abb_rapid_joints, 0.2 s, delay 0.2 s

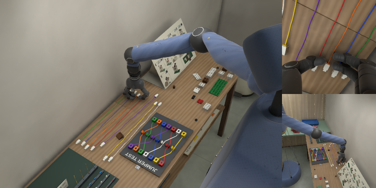R joints 78 28 -115 51 -61 6 89, 939 -391 3, 1 -7 -100, 87 49 -3, 19, tips 0 -22 159, 15 19 160, -15 20 160. Torso joints 845. Base. Camera -81 654 1445, 49 -52 -69, -73 -68 -1
MoveAbsJ [78.3,27.8,-114.6,51.4,-61.0,5.6,89.2], vmax, fine, tool0;
g_MoveTo 19.2;
Set_thumb [0.0,-22.0,158.6];
Set_index [15.2,19.5,159.5];
Set_middle [-15.2,19.9,160.1];
Set_torso [844.6];
Set_base [0.0,0.0,0.0];

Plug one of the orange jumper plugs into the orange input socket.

MoveAbsJ [77.9,27.6,-114.8,50.1,-60.6,6.0,88.4], vmax, fine, tool0;
g_MoveTo 19.5;
Set_thumb [0.0,-22.0,159.3];
Set_index [15.2,20.6,160.5];
Set_middle [-15.2,19.8,159.5];
Set_base [0.0,0.2,0.0];
